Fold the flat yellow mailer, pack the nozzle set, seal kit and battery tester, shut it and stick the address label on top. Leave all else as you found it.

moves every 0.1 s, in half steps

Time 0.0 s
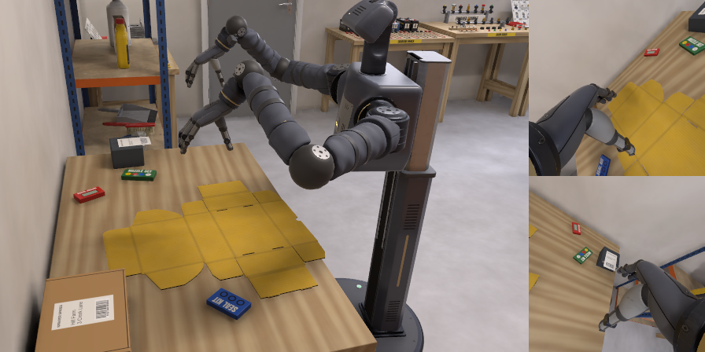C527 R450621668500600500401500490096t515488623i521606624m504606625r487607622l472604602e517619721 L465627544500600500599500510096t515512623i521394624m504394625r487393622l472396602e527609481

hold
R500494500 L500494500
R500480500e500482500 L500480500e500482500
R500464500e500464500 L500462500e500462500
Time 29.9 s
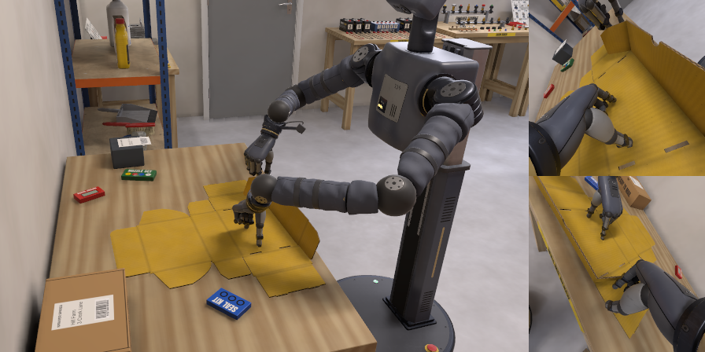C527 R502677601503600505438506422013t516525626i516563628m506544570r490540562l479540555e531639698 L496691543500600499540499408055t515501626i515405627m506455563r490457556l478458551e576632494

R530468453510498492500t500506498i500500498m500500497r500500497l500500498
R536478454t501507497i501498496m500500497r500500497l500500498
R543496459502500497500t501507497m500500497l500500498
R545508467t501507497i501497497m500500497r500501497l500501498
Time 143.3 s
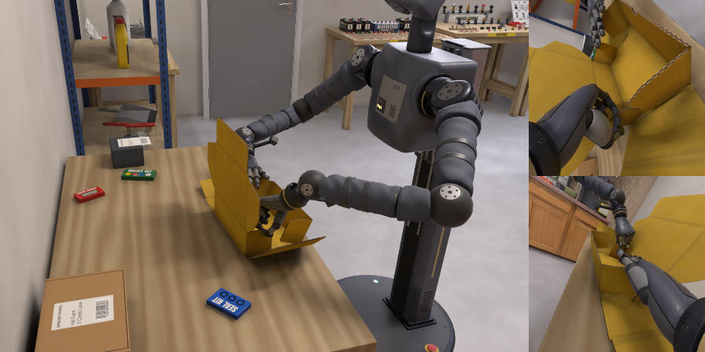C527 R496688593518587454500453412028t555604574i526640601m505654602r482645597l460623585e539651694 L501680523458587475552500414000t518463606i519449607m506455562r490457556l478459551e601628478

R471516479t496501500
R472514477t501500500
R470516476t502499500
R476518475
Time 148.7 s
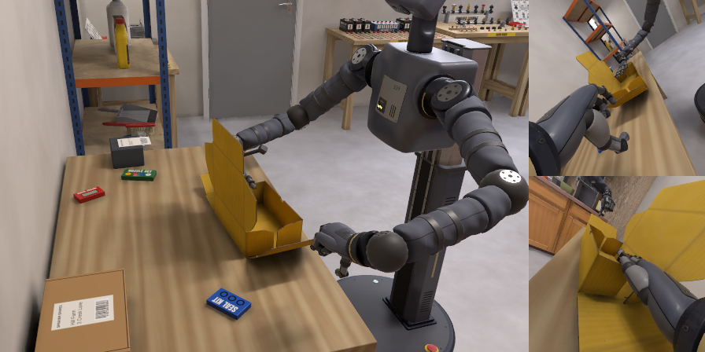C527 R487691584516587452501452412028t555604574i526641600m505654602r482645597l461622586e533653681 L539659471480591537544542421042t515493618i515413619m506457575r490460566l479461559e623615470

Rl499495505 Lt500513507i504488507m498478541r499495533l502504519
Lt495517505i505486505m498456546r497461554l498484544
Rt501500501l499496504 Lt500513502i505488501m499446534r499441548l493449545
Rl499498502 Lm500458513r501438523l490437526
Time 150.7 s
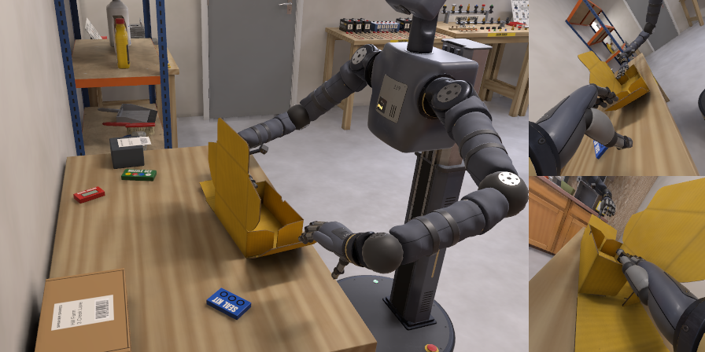C527 R488691584514586452502451413029t557603574i526641600m505654602r482645597l461623586e534653681 L538661475478589539543545422079t515500625i521407626m504405625r488406622l472405607e623616470

Rt501499501l498497502 L493506507502500501500i500504500m500505500r500505500l500501501
Rl498497501 L493506507502500501500t500497500i500504500m500505500r500505500l500505502
Rt497501501l497497501 L493506507503500499500t500496500m500505500r500504500
Rt496501501l497498500 L491506506503500499500i500504500m500505500r500505500l500505501
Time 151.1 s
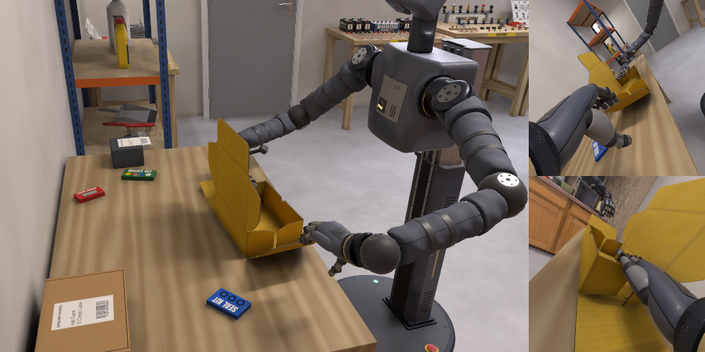C527 R488691584514586452502451413029t557603574i526641600m505654602r482645597l461623586e534653681 L537661477477589541543546422072t515497625i521410626m504410625r488412621l472410609e623617470

Rt495501501l497499499 L491508506502500501500t500497500i500504500m500505500r500504500l500504500
Rl497499499 L492508509502500501500t500494500i500504500m500505500r500505500l500503500
Rt497501500l498500498 L492508509502500501500t500496500i500504500m500505500r500504500l500500499
Rt497501500l498500498 L492510509502500501500t500495500i500504500m500505500r500505500l499500498
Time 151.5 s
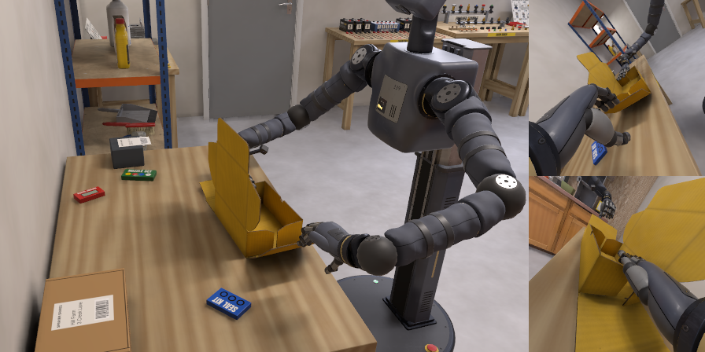C527 R488691584514586452502451413027t551605575i526641600m505654602r482645597l460624584e534653681 L536663479476588542542548423060t515491625i521415626m504417625r488418621l473418611e623618471

Rt497501500l498500498 L492512509502500501500t500497500i500504500m500505500r500505500l499502498
Rl498500497 L492516509503500499500t500494500i500504500m500505500r500505500l499504498
Rl498500497 L491524511503500499500t500496500i500505500m500505500r500504500l500501499
Rl498501497 L490536515502500501500t500496500i500505500m500504500l500503500
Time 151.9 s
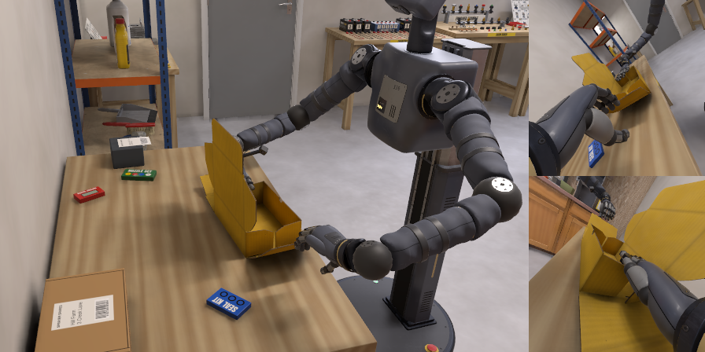C527 R488692584515587452501452412026t548606574i526641600m505654602r482645597l458625580e534653681 L535666481476587543542549424050t515486625i521420626m504422625r488423622l472420609e622620471

Rl499500498 L491546518502500501500t500496500i500505500
Rt501499501l500499501 L492552516t500499500i500501500l500502500
Rl501497503 L494538513t501491499i500505499m500503499
Ri500500499 L495518504t500499500i500502500m500501500
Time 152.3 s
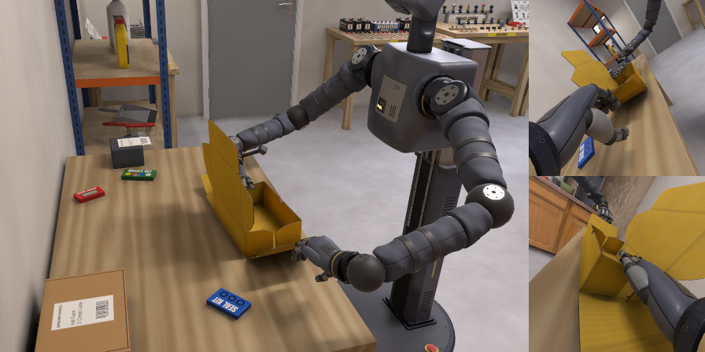C527 R488692584517587453500452412026t549606574i526641600m505654602r482645597l458626579e533653681 L533675484476587544542550424040t515481624i521425625m504425625r488424622l472422609e620625473

Rl501498503 Lt500492499i500505500m500502500
Rl501498504 L500500500t500502500i500499500m500499500
Ri501504495l501498504 L499500502
R503514502l501497505 L494506510502500501500e496498500
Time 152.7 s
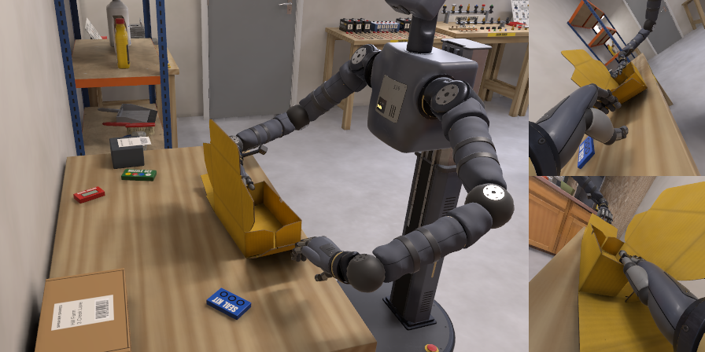C527 R488692584517587453500452412026t550606574i526639602m505654602r482645597l459625580e533653681 L533676485476587544542550424040t515481624i521426625m504425625r488424622l472422609e620625473

R502516504t499500501 L487516520503500502500t500503500i500498500m500498500r500499500l500499500
Rl501497505 L483518530507500504500
Ri500503496 L483514534510500504500t500503500i500497500m500497500r500498500l500497500
Rl500497505 L482502536513500506500i500497500r500498500
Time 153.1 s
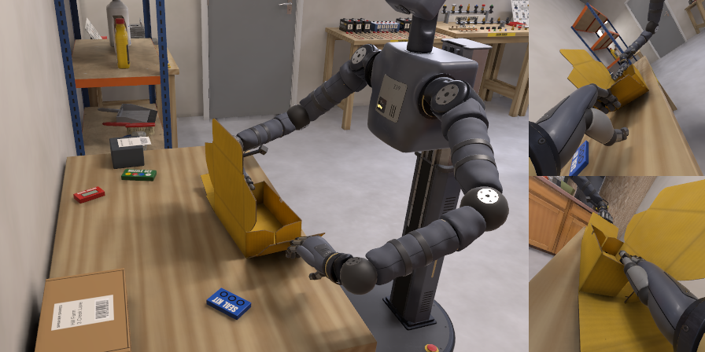C527 R488692584516587453501452412026t549606574i527640601m505654602r482645597l461625582e534653681 L530678490474584548541554427044t515483624i521424625m504423625r488423622l472421609e618627474

R503518502t500499501 L482490536516500508500t500503500i500497500m500498500r500498500l500497500e497528512
Rt501499501 L480482539517500511500t500503500i500497500m500497500r500497500l500497500e499534516
Rl499496505 L477478544516500508500e500538519
Rl499495506 L475474550515500507500t500505500i500495500m500495500r500495500l501497500e500538519
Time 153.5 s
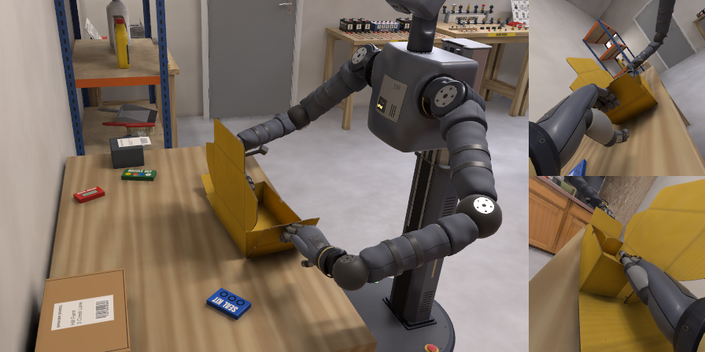C527 R488692584515587452501452413026t549606575i526640601m505654602r482645597l461625582e534653681 L525674500468575558536566434051t515486624i521420625m504420625r488420621l472417609e618634477

Rl498495506 L473472554510500506500t500502500i500498500m500498500r500498500l500498500e498532518
Rl498494507 L471474557507500504500t500505500i500495500m500495500r500495500l500496500
Rt501500500l498494507 L471482557505500503500t500502500i500498500r500498500l500498500
L472490558t500504500i500496500m499493500r500496500
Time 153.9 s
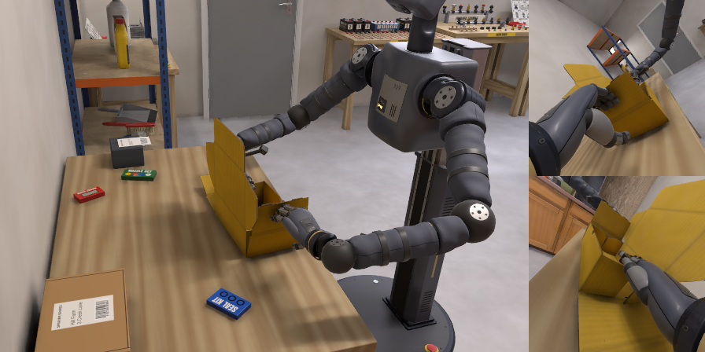C527 R488691584515586452501451413027t550605575i526640601m505654602r482645597l460623584e534653681 L521669511466571562534570438059t515490624i521416625m504416625r488415622l472413609e617639480

L471496557t500502500i500499500m499495500r500499500l500499500
Rt502499500 L472502556t500503500i500497500r500497500l500497500
Rt502499500 L474506552i500496500m500501500
L474510548
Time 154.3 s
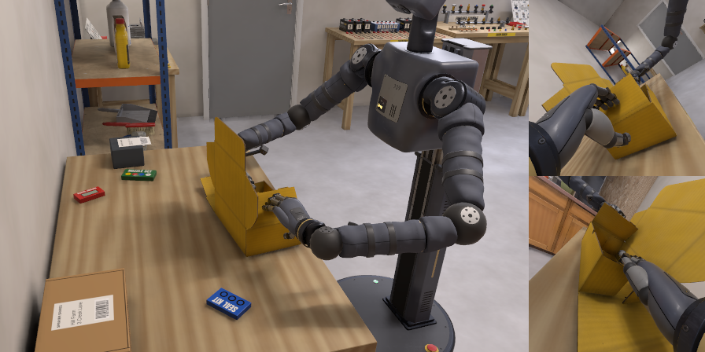C527 R488691584514586452501451413027t551605575i526640601m505654602r482645597l460623585e534653681 L515668523466571562534571438064t515493624i521416625m503412625r488413622l472410609e614642483

Rt501500500 L477516544i500495500e480510509
L479516537490502494500
L482512524475504487500
Rt501499500 L485510516467502481500i500501500
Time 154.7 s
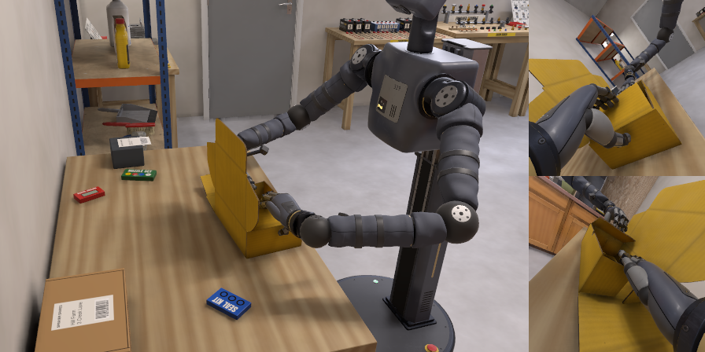C527 R488691584514587452502451413027t552605574i526641601m505654602r482645597l460623585e534653681 L512671530471579554536561430066t515493624i521411625m504414625r488412622l472410609e609641483

Rt502499500 L488512511465500480500i500502500m500499501
L491512511464500482500
Rt500500501l498496504 L491514511466500483500m500498501
Rt499500500 L491518511467500481500
